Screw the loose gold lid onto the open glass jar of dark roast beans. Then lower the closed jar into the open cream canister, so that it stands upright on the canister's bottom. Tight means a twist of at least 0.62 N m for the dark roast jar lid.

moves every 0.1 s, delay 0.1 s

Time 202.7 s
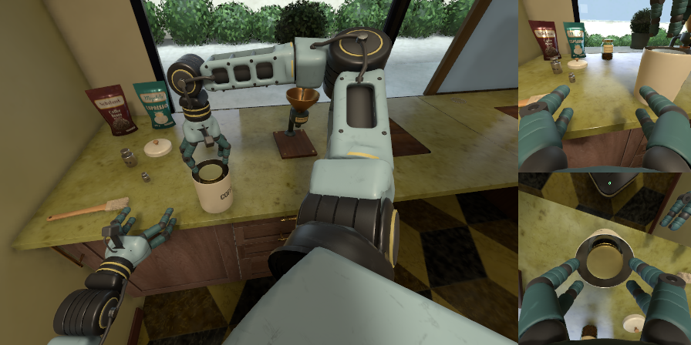C544 R465590354500600500410500457077t518453631i519546631m481546632r481454632e541530339 L429617324503518598600500497094t519555631i519445631m481445631r481555631e428614193

R501451498
R501458498e497489495
R501470499
R500483498
R500492499
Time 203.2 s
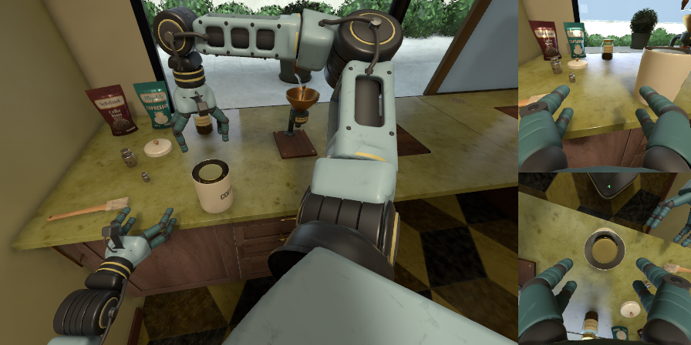C544 R465575354500600500410500457085t518449631i519550631m481550631r481450631e540526337 L429617324503518598600500497094t519555631i519445631m481445631r481555631e428614193

hold
hold
hold
hold
hold
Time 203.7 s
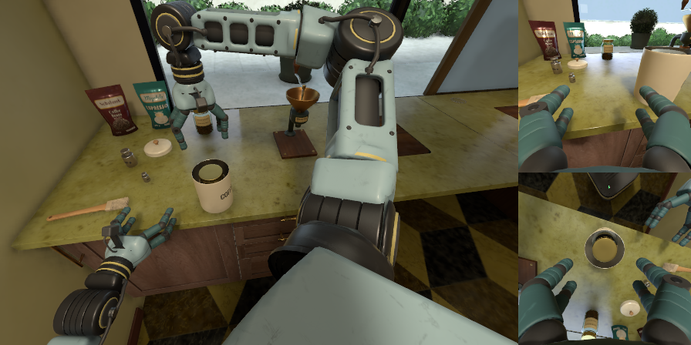C544 R465574354500600500410500457085t518449631i519550631m481550631r481450631e540525337 L429617324503518598600500497094t519555631i519445631m481445631r481555631e428614193

hold
hold
hold
hold
hold
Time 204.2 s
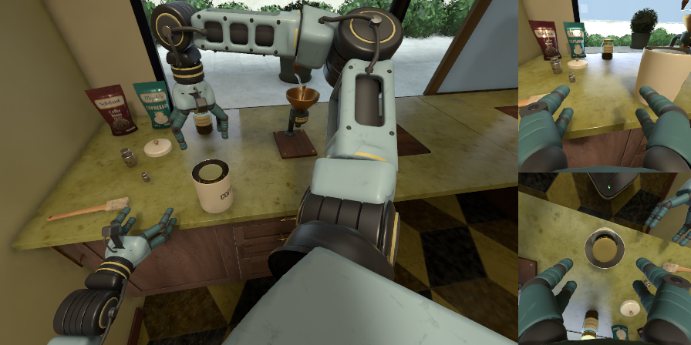C544 R465574354500600500410500457085t518449631i519550631m481550631r481450631e540525337 L429617324503518598600500497094t519555631i519445631m481445631r481555631e428614193

done
